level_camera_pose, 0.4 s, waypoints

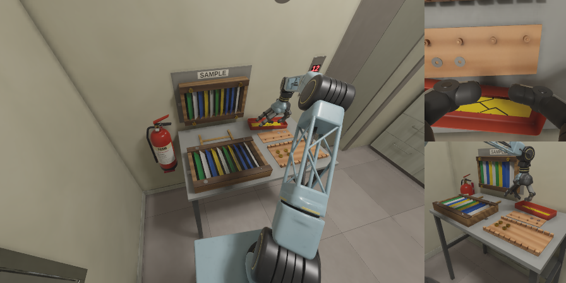R 446 676 881, -1 100 0, -99 -1 -16, 30, tips 0 -28 158, 30 125 156, 0 25 160, -30 125 157. Base. Camera 796, 0 70 71, 100 0 0
R611669470499600500401499484030t500500500i500500500m500500500r500500500 B500500500

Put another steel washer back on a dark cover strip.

R626678476500600501401500484030t500499500i500501500
